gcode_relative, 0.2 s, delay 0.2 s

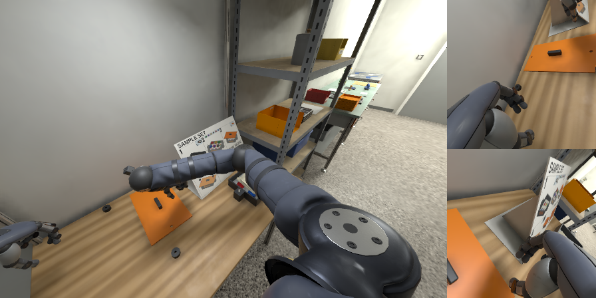R 551 -169 124, 2 -2 -100, 42 -91 3, 34, tips 15 22 124, 24 72 125, 6 71 125, -10 40 66, -21 39 60. L 556 205 181, 0 0 -100, -74 67 0, 37, tips 15 -21 124, 24 -72 126, 6 -73 125, -10 -40 66, -21 -39 59. Base. Head -41 36. Camera 116 -59 639, 61 -52 -59, -65 -76 0

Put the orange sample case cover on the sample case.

T1 G91 G1 X20.7 Y21.4 Z-8.5 A0.4 B0.4 C-8.6 S34.1
T2 G91 G1 X0.0 Y0.0 Z0.0 A0.0 B0.0 C0.0 S36.3
